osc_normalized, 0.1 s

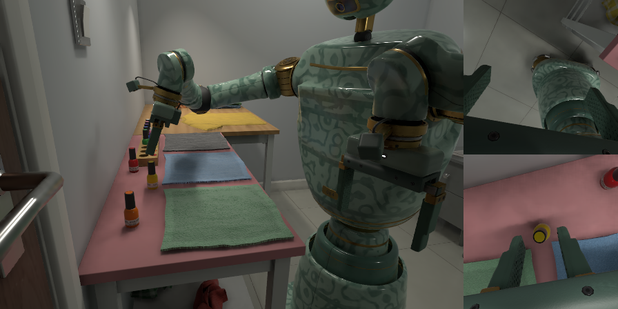R 569 -248 913, 32 -11 -94, -33 -94 0, 38. L 380 251 908, -1 0 -100, 0 -100 0, 110. Base. Camera 764 450 1132, -50 -80 -32, -85 53 2

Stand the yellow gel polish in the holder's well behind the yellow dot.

[0.009, 0.002, -0.091, 0.001, -0.007, -0.003, 0.36, 0.000, 0.000, 0.000, 0.000, 0.000, 0.000, -1.00, 0.000, 0.000, 0.000]
